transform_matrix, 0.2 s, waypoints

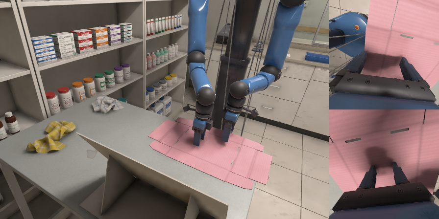R 473 27 835, 0 0 -100, -100 1 0, 47. L 378 132 855, 4 0 -100, 100 2 4, 94. Base. Camera 1243 256 1439, -76 -41 -50, -50 87 4
right matrix: -0.005 -1.000 0.005 0.473 -1.000 0.005 -0.005 0.027 0.005 -0.005 -1.000 0.835; gripper: 0.047
left matrix: -0.019 0.999 0.037 0.378 1.000 0.019 -0.003 0.132 -0.004 0.037 -0.999 0.855; gripper: 0.094
base: 0.000 0.000 0.000

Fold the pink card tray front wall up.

right matrix: -0.006 -1.000 0.004 0.475 -1.000 0.006 -0.001 0.025 0.001 -0.004 -1.000 0.831
left matrix: -0.019 0.999 0.034 0.381 1.000 0.019 0.000 0.131 -0.001 0.034 -0.999 0.855
base: 0.001 -0.001 0.001
